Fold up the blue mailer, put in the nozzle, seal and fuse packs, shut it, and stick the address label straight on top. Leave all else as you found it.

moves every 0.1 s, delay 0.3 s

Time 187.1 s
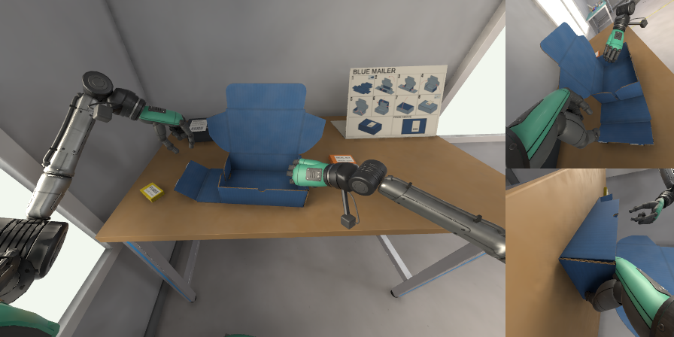C541 R538597352509570571401497516003t510539623i522556624m503558625r487560622l473561609e611565252 L444568359513599505408514465017t515475624i516430625m507457574r490459566l479461559e400568283

hold
L501500502t500501500i499498501m500500501
Lt500509501i500489502m499499511r500500503l500500501
Lt500522502i502477502m498490532r499499525l501502514
Lt500531500i504471499m497462547r496475551l499490538
Lt500528497i503478497m498441538r497441551l494459547
Li504486496m499447519r498435530l491438530
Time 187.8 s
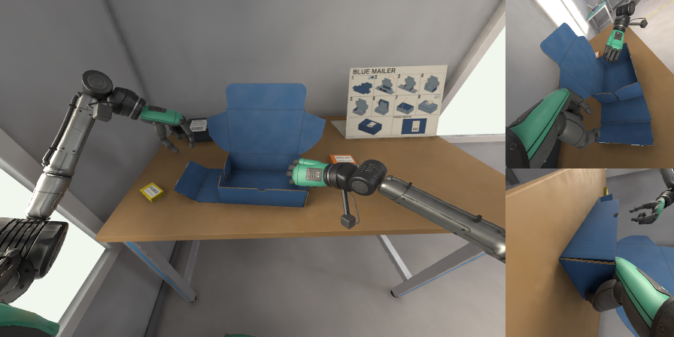C541 R538597352509570571401497516003t510539623i522556624m503558625r487560622l473561609e611565251 L444568359513599505408514465020t515477625i515427626m506457577r490459566l479461560e400568283

Lt500508498i503493498m501473503r501461507l494448507
Lm501489499r501485498l499473495
Lm500496500r500494499l501490496
hold
Ll500496498
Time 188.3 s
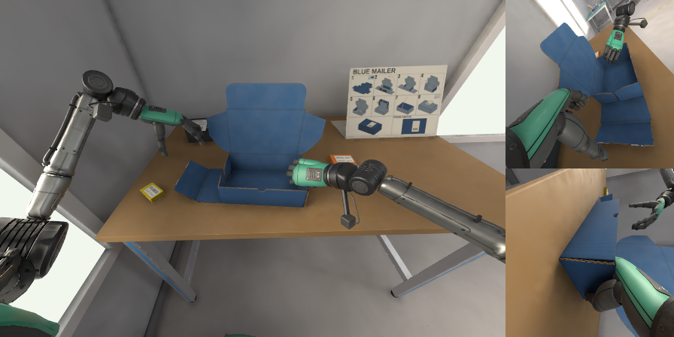C541 R538597352509570571401497516003t510539623i522556624m503558625r487560622l473561609e611565251 L444568359513599505408514465096t515511623i520395624m504397625r487399623l472408608e400568283

R506517500505501498500
R510512501504502499500
R513508502503503499500
R516505502503503499500
R515504503502503500500
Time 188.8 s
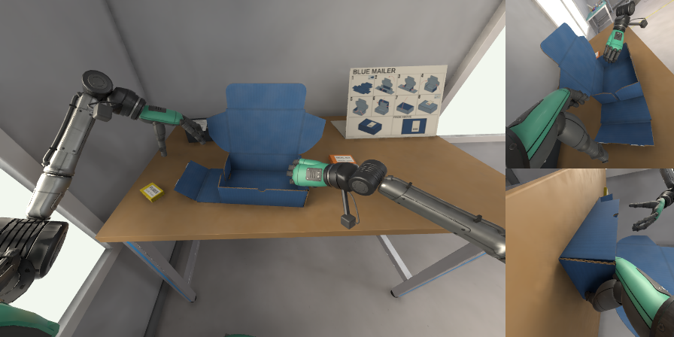C541 R538597351510570571401497516003t510539623i522556624m503558625r487560622l473561609e611565252 L444568359513599505408514465096t515512623i521394624m504393625r487393622l472396603e400568283

R514503503501503500500
R510504502500502500500
R506505501 L500501500
R503506500
hold
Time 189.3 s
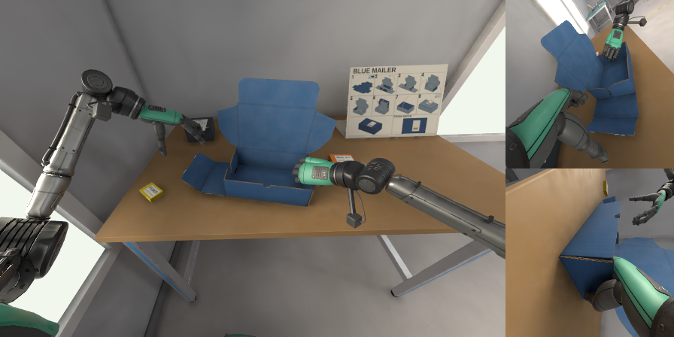C541 R543597351513571569402497521003t511539623i522557624m503558625r487559621l473561609e612564249 L444568359513599505408514465096t515512623i521394624m504393625r487393622l472396602e400568283

hold
L494506506497500501500t500498501i500507502m500503500r500503500l500502501
R503507500 L487511512495500501500t500492501i500513501m500509500r500508500l500506503
R502508500 L484514515493501500500t500488501i500515501m500512500r500512500l500509505
R502509500 L484514515493501500500t500486501i500511500m500512500r500512500l500511505
